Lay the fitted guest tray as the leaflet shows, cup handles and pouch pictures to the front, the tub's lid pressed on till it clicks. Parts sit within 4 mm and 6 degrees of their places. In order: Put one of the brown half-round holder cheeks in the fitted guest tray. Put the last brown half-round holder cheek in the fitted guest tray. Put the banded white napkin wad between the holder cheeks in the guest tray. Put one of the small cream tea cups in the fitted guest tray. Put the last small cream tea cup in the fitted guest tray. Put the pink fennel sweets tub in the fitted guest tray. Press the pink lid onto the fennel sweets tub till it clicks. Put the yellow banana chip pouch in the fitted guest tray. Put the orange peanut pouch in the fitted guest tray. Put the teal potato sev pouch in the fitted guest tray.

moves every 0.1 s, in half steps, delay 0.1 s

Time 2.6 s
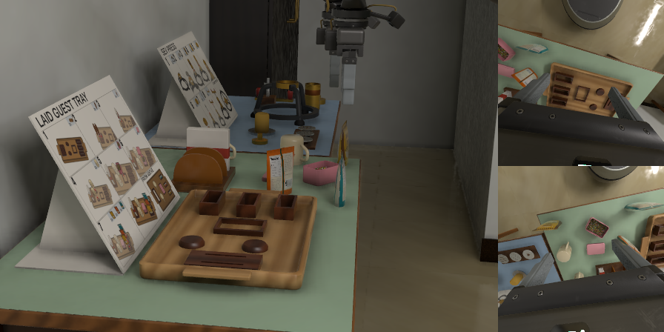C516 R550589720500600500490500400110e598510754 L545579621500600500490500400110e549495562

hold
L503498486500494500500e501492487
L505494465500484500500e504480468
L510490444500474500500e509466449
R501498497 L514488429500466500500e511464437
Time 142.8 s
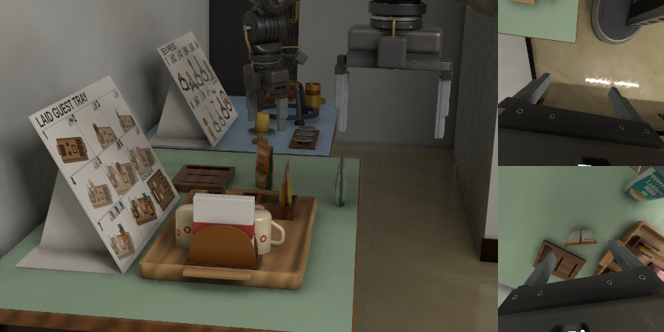C516 R510609691503600502552500414099e564520702 L544567498500600500597500475110e567483443

R497522499498514505500
R498514501499506503500
hold
hold
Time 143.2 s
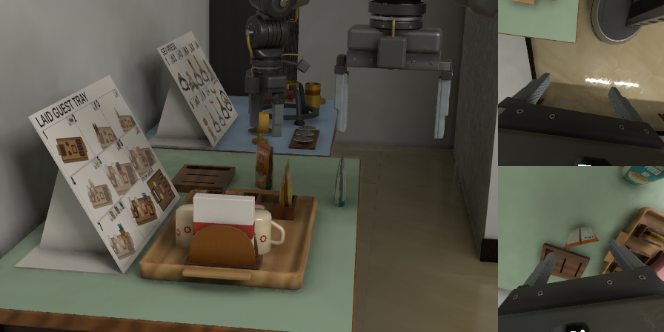C516 R509612691500600500544500410099e565522703 L544567498500600500597500475110e567483443

R500502500
R500518500
R500536500
R500546500
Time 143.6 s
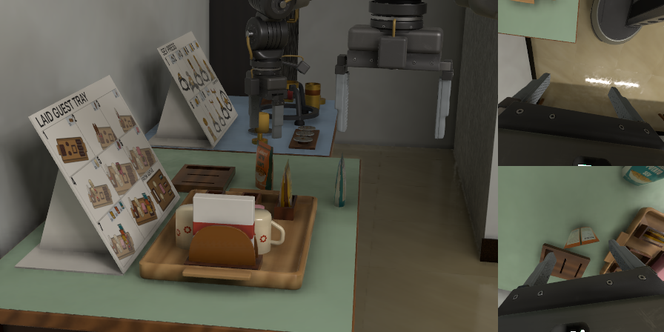C516 R509614691500600500544500410099e565523703 L544567498500600500597500475110e567483443

R500548500
R500542500e494518496
R500534500501500502474
R500520500
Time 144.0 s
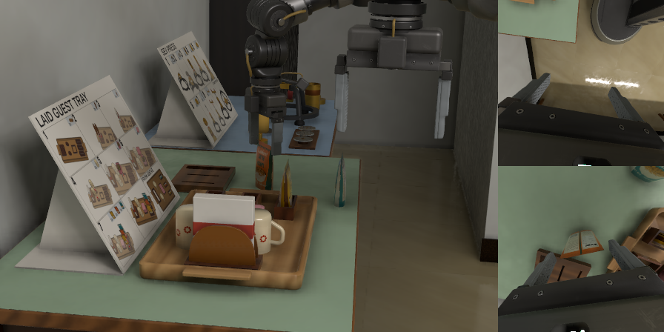C516 R509623691501600500544500410099e564529702 L544567498500600500597500475110e567483443

R500510500
hold
R500502500500500500494
hold
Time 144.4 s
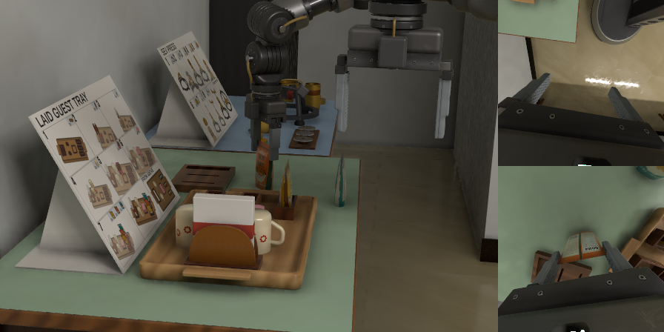C516 R509626691500600500544500410077e563530702 L544567498500600500597500475110e567483443

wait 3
R500478500
R499450498500498500500
R500420494500490500500
R501408487499480498500
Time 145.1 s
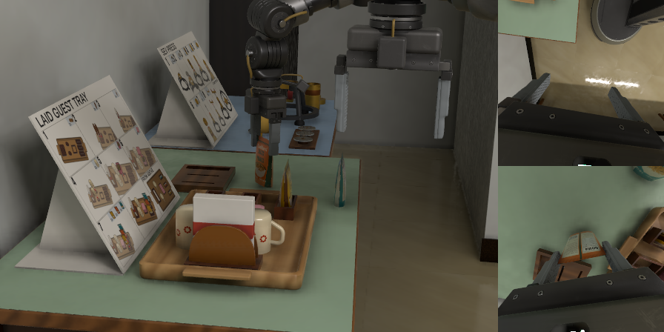C516 R509621691500600500544500410077e564527702 L544567498500600500597500475110e567483443

R499428481501472497500
R497462477503466497500
R498488473503462497500e486478482
R496498474502460499500
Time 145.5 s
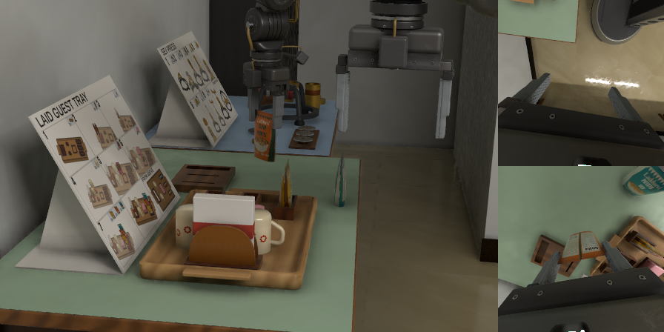C516 R509607687501600501560501420077e564519701 L544567498500600500597500475110e567483443

R496500476502462499500
R498500475502462499500
R498500475502462499500
R498502475502462499500
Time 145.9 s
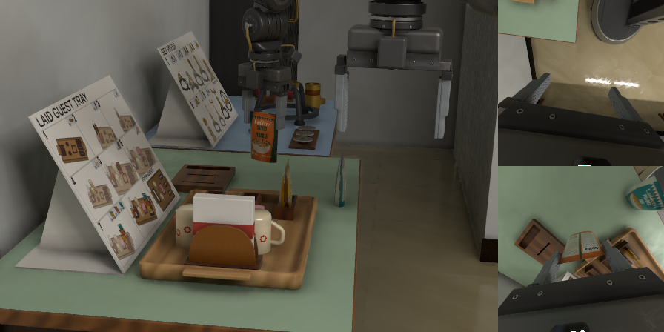C516 R508607682501600503580501440077e562516698 L544567498500600500597500475110e567483443

R498502473502462499500
R496500474503460501500
R496500476503462501500
R498500475503462501500
